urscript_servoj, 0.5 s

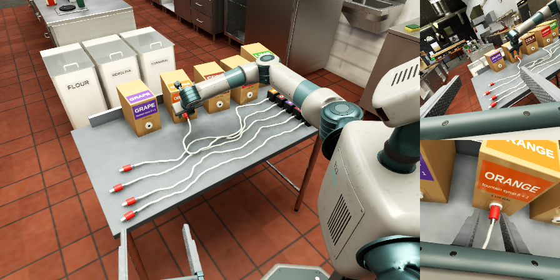R joints 79 70 -88 100 -135 89 90, 613 -649 91, 24 -60 -76, -86 -50 13, 44. L joints 29 22 3 128 -91 75 -36, 548 103 311, 34 -94 -7, -91 -31 -28, 128. Torso joints 711. Base. Camera 391 415 881, 7 -74 -67, -100 -8 -2
servoj([1.3714, 1.2219, -1.5410, 1.7380, -2.3588, 1.5538, 1.5749]) # right
rq_move(167) # right
servoj([0.4989, 0.3852, 0.0477, 2.2308, -1.5900, 1.3063, -0.6304]) # left
rq_move(0) # left
set_torso([0.711])
set_base([0.000, 0.000, 0.0000])

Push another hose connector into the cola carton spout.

servoj([1.4373, 1.2109, -1.5489, 1.8192, -2.3194, 1.3702, 1.3006]) # right
servoj([0.5033, 0.3859, 0.0469, 2.2313, -1.5908, 1.3070, -0.6254]) # left
set_torso([0.709])
set_base([0.000, 0.000, -0.0001])
